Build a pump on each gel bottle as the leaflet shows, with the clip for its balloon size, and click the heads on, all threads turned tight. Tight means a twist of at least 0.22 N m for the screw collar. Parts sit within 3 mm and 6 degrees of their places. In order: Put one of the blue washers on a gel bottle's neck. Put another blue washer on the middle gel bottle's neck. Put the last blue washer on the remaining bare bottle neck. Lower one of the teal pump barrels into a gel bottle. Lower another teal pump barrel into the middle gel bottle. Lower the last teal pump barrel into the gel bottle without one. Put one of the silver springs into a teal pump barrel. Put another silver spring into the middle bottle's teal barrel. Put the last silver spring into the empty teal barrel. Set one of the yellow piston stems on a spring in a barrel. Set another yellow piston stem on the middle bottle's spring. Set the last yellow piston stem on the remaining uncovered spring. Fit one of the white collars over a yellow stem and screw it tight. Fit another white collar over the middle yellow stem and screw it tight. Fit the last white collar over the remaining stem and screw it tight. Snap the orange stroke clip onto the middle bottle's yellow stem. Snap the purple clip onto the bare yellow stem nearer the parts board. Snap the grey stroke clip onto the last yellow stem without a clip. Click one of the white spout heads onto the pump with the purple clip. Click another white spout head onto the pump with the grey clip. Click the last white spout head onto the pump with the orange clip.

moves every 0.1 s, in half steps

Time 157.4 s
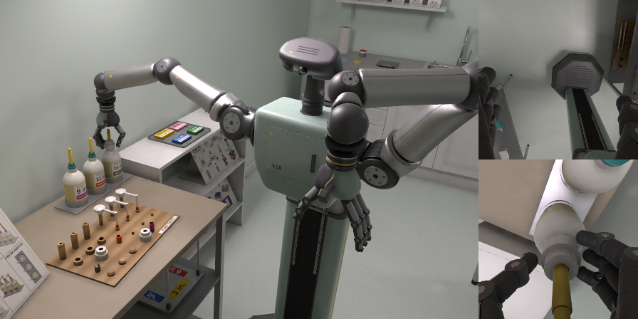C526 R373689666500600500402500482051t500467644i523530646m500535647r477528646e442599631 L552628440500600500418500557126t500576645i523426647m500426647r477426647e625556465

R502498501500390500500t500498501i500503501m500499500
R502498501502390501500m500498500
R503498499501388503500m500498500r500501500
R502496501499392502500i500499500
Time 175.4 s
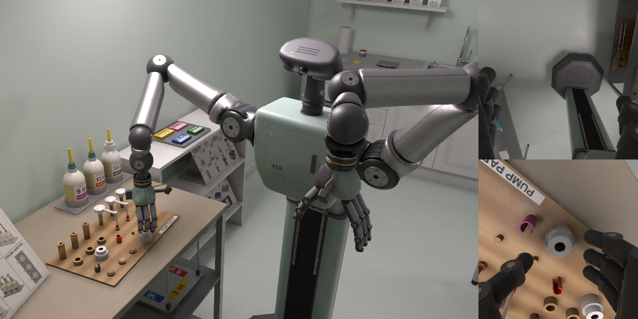C526 R428715561501600497536497407055t500463645i523536646m500536647r477535647e436595620 L552628440500600500418500557126t500576645i523426647m500426647r477426647e625556465

hold
R502510501500498500500
R503524502500496500500
R503538502
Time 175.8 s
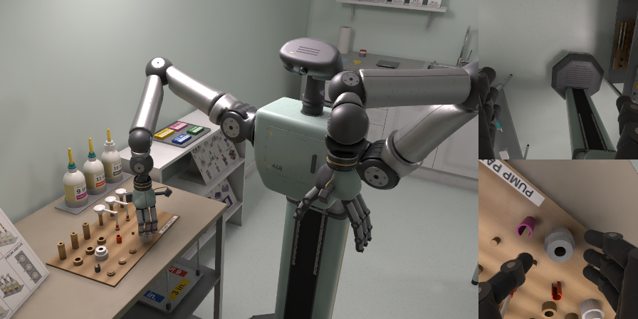C526 R428719561501600497538497408055t500463645i523536646m500536647r477535647e435597620 L552628440500600500418500557126t500576645i523426647m500426647r477426647e624556465

R502546501t500501500i500499500m500498500r500498500
R502538501t500505500i500495500m500495500r500495500
R502524501t500508500i500492500m500492500r500491500
R504510500t500511500i500489500m500489500r500489500
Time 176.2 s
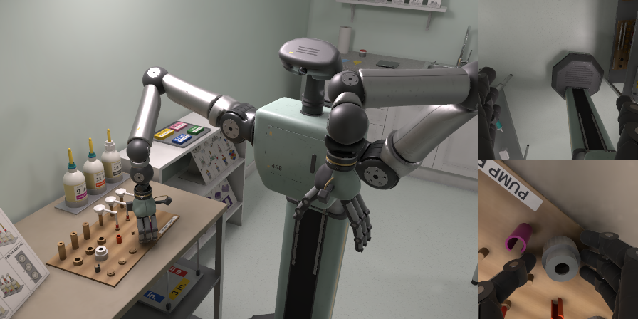C526 R428726561502600497538496408045t500468645i523531646m500530647r477529647e433606620 L552628440500600500418500557126t500576645i523426647m500426647r477426647e624556465

R503502502t500512500i500488500m500488500r500488500
Rt500512500i500489500m500488500r500488500
Rt500499500i500490500m500500499r500495500
Ri500495500m500500499r500495500
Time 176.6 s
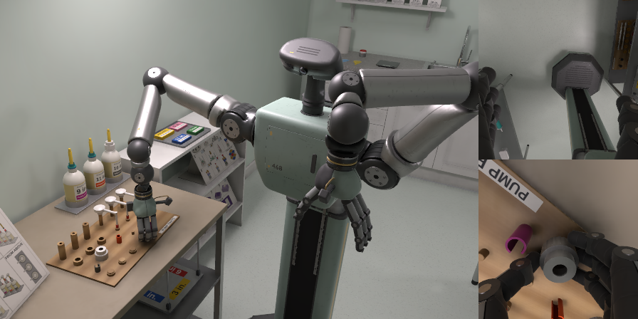C526 R428726561501600497538497408038t500472646i523518646m500528647r477518647e432606620 L552628440500600500418500557126t500576645i523426647m500426647r477426647e625556465

Rt500503499i500501500m500495499r500499500
R502496501t500513497i500499499m500491498r500495498
R502486501t500521494i500494498m500487498r500492497
R498472503500498500500t500525491i500491497m500484496r500490496
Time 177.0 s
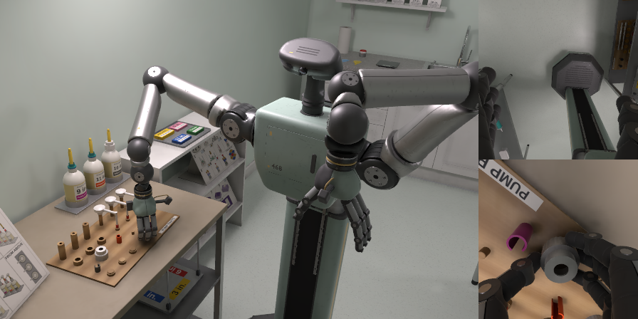C526 R428725561501600497538496408035t500475645i523516646m500528648r477516646e433605620 L552628440500600500418500557126t500576645i523426647m500426647r477426647e624556465

R483454513500492500500t500522491m500483495r500490496
R466438526500484500500t500521492m500481495r500489496
R453430540500474500500
R445430551500468500500
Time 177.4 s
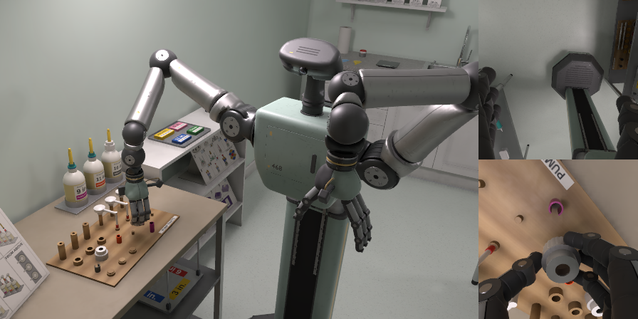C526 R419711568502600497552496415035t500476645i523515645m500528648r477516646e439590621 L552628440500600500418500557126t500576645i523426647m500426647r477426647e624556465

R443434554500464500500e541434501
R444440555500462500500e537444496
R448442557500462500500e531454495
R450446557500464500500e527460493
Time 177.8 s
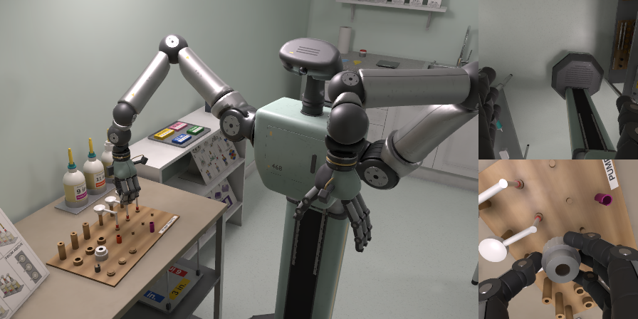C526 R406699580503600497574496432035t500476645i523515645m500528648r477516646e448578621 L552628440500600500418500557126t500576645i523426647m500426647r477426647e624556465

R453450556500464500500
R457452558502462501500
R457452558502462501500
R456454560502464501500
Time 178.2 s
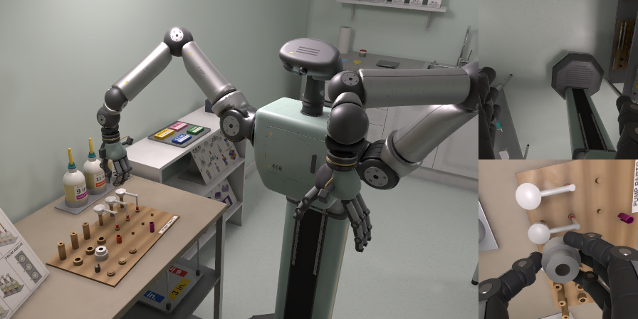C526 R397689591504600498588496453035t500476645i523515645m500528648r477516646e452571618 L552628440500600500418500557126t500576645i523426647m500426647r477426647e624556465

R458456559500464500500
R458456559499462502500
R457454561501462503500
R459454562502464501500
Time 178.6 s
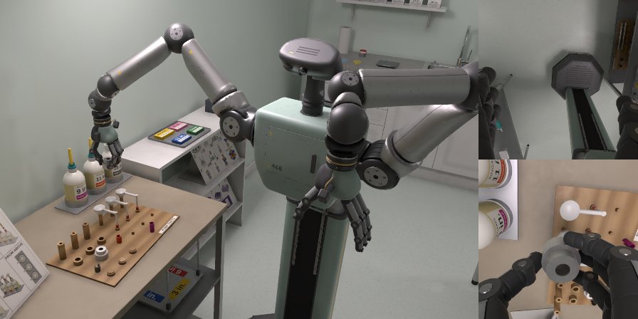C526 R386679606503600499598496483035t500476644i523515645m500528648r477516646e453567615 L552628440500600500418500557126t500576645i523426647m500426647r477426647e624556465

R459454562500464500500
R458454564500462500500
R456452567502464501500
R454450566502464501500
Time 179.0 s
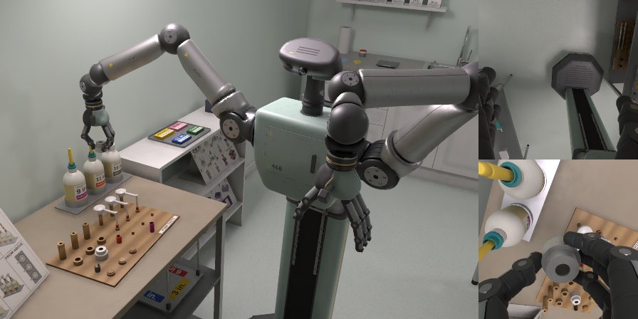C526 R376668620504600500599496511035t500476644i523515645m500528648r477516646e450567609 L552628440500600500418500557126t500576645i523426647m500426647r477426647e625556465

R452448567499464502500
R451446568499464502500
R452446567502468501500
R454450559502474501500
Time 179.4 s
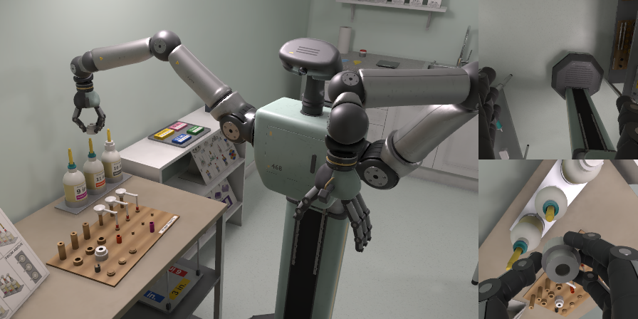C526 R364657635504600501593496536035t500476644i523515645m500528648r477516646e444572605 L552628440500600500418500557126t500576645i523426647m500426647r477426647e625556465

R466462543500484500500
R480476526
R495488513
R502494504501500503500
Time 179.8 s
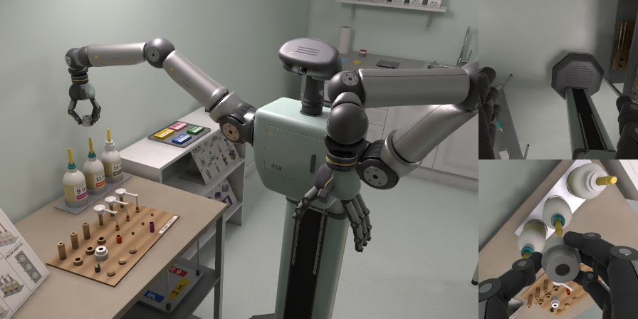C526 R360653640504600501591496541035t500476644i523515645m500528648r477516646e439578605 L552628440500600500418500557126t500576645i523426647m500426647r477426647e625556465

hold
hold
hold
hold
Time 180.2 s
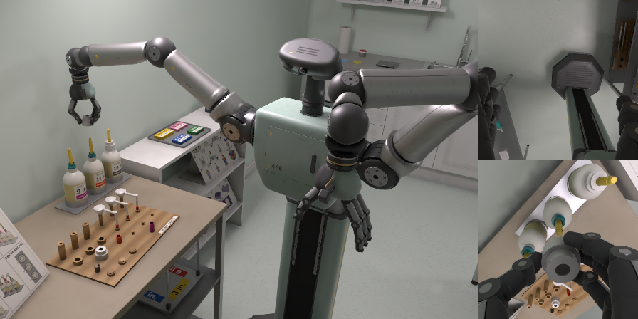C526 R360653640503600502591496541035t500476644i523515645m500528648r477516646e439577605 L552628440500600500418500557126t500576645i523426647m500426647r477426647e625556465

R503510499504500498500
R504520500506500497500
R506530501
R506538501
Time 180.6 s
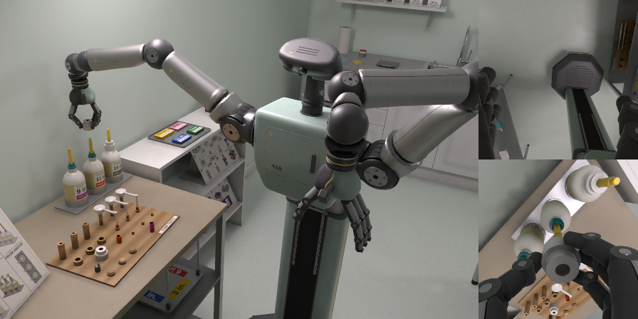C526 R360658640505600505591494540035t500476644i523515645m500528648r477516646e438579604 L552628439500600500418500557126t500576645i523426647m500426647r477426647e625556465

R506550501
R504556500
R503558499
R503554499t500520493m500480494
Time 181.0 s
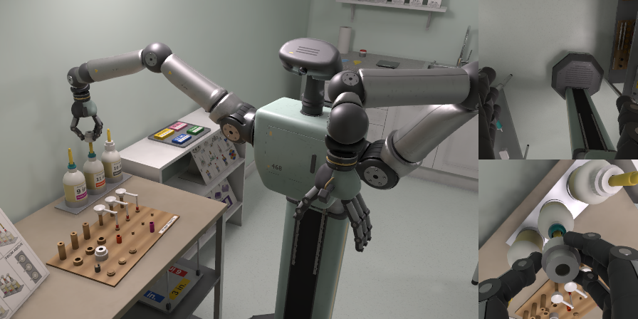C526 R360671640505600504591494541035t500476645i523515645m500528648r477516646e437582606 L552628440500600500418500557126t500576645i523426647m500426647r477426647e625556465

R504542500
R504524500
R504510500
hold
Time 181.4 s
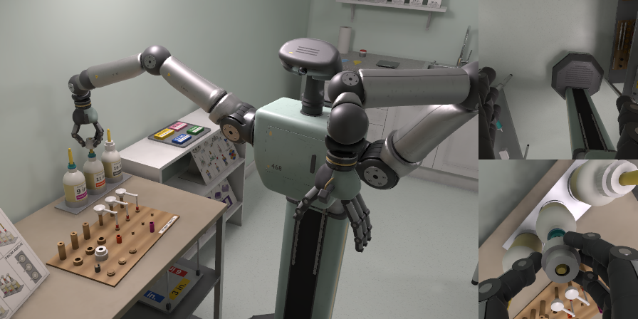C526 R360676640505600504591494541035t500476645i523515645m500528648r477516646e435585607 L552628440500600500418500557126t500576645i523426647m500426647r477426647e625556465

R502498501
hold
hold
R503506502502500501500
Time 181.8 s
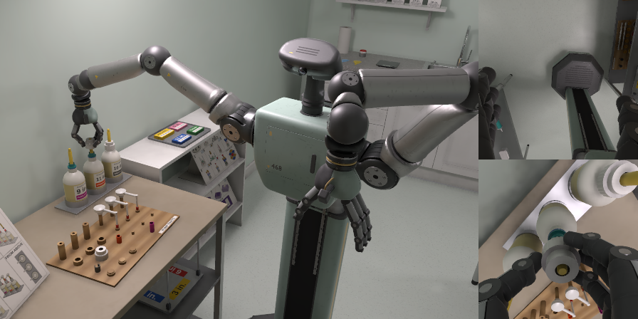C526 R360677640505600505591494541035t500476645i523515645m500528648r477516646e435585607 L552628440500600500418500557126t500576645i523426647m500426647r477426647e625556465

R503518502
R504528500
R502534501
R502534501
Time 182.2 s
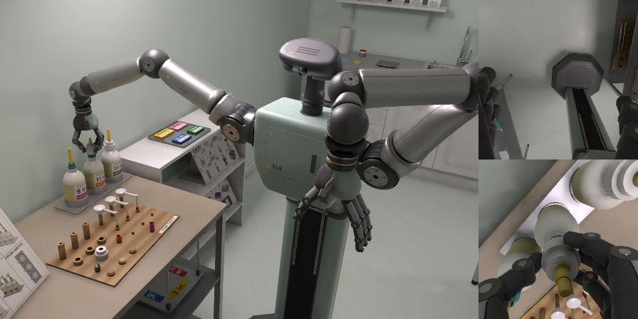C526 R360684640505600505591493540035t500476645i523515645m500528648r477516646e434588608 L552628440500600500418500557126t500576645i523426647m500426647r477426647e625556465

R503526502
R504518500
R503512499
R503504499
